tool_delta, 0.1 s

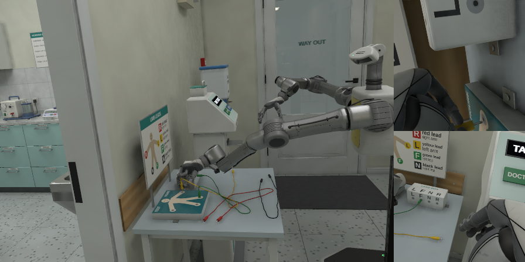R 393 376 1717, -13 91 -40, -95 0 30, 104, tips 9 -10 133, 25 112 135, 6 113 135, -11 113 131. L -120 584 1374, -43 51 -75, 86 -1 -50, 0, tips 18 -42 122, 19 -62 124, 7 -49 68, -11 -46 60. Base. Camera 652, -2 23 97, 100 8 0

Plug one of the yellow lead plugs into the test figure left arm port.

R500499500t500500500i500500500m500500500 L498500499t503484492i503514493m500500499r500499499 B500500500
